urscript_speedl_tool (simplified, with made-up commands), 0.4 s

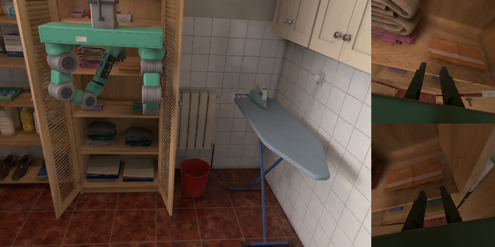R -222 490 1946, -8 58 81, 100 0 10, 32. L -434 489 1926, -7 59 81, 100 0 9, 32. Base. Camera 1705, 3 44 90, 100 -6 0

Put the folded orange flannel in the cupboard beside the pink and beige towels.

halt
